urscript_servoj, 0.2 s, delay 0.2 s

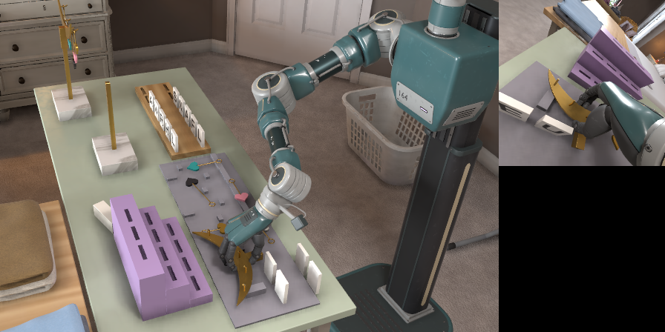R joints 67 9 -87 79 30 -78 84, 606 92 811, 0 0 -100, 99 -13 0, 31, tips 15 24 125, 24 70 126, 6 71 125, -9 41 60, -21 39 54. Torso joints 677. Base. Camera 1089 936 1786, -40 -70 -59, -88 47 5
servoj([1.1654, 0.1653, -1.5222, 1.3834, 0.5294, -1.3671, 1.4595])
rq_move(173)
set_thumb([0.015, 0.024, 0.125])
set_index([0.024, 0.070, 0.126])
set_middle([0.006, 0.071, 0.125])
set_ring([-0.009, 0.041, 0.060])
set_little([-0.021, 0.039, 0.054])
set_torso([0.677])
set_base([0.000, 0.000, 0.0000])

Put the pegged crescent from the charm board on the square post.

servoj([1.1923, 0.1857, -1.5177, 1.4334, 0.5324, -1.4052, 1.4729])
rq_move(212)
set_thumb([0.016, 0.042, 0.120])
set_index([0.023, 0.060, 0.124])
set_middle([0.006, 0.063, 0.122])
set_ring([-0.010, 0.042, 0.057])
set_little([-0.021, 0.040, 0.053])
